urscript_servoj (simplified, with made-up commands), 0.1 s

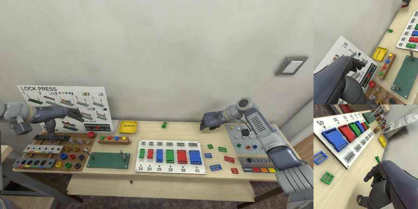R joints 45 56 -63 55 87 -80 -103, 566 -251 863, 25 3 -97, -11 99 1, 22, tips 15 21 125, 15 72 126, 6 44 74, -10 40 66, -22 39 59. L joints 79 50 -45 107 71 -102 -26, 408 366 1045, 0 0 -100, -87 50 0, 96, tips 15 12 123, 21 -106 124, 4 -106 125, -13 -107 122, -28 -104 102. Torso joints 617. Base. Camera 115 4 1482, 71 3 -70, 5 -100 0
right: servoj([0.7815, 0.9744, -1.1051, 0.9517, 1.5132, -1.3987, -1.7997])
right: rq_move(197)
right: set_thumb([0.015, 0.021, 0.125])
right: set_index([0.015, 0.072, 0.126])
right: set_middle([0.006, 0.044, 0.074])
right: set_ring([-0.010, 0.040, 0.066])
right: set_little([-0.022, 0.039, 0.059])
left: servoj([1.3740, 0.8667, -0.7890, 1.8630, 1.2366, -1.7833, -0.4458])
left: rq_move(0)
left: set_thumb([0.015, 0.012, 0.123])
left: set_index([0.021, -0.106, 0.124])
left: set_middle([0.004, -0.106, 0.125])
left: set_ring([-0.013, -0.107, 0.122])
left: set_little([-0.028, -0.104, 0.102])
set_torso([0.617])
set_base([0.000, 0.000, 0.0000])

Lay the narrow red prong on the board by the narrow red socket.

right: servoj([0.7090, 1.0514, -1.0558, 0.6969, 1.5718, -1.4053, -1.9986])
right: set_index([0.015, 0.073, 0.126])
right: set_ring([-0.010, 0.040, 0.065])
right: set_little([-0.021, 0.039, 0.060])
left: servoj([1.3727, 0.8706, -0.7868, 1.8625, 1.2397, -1.7852, -0.4432])
set_torso([0.616])
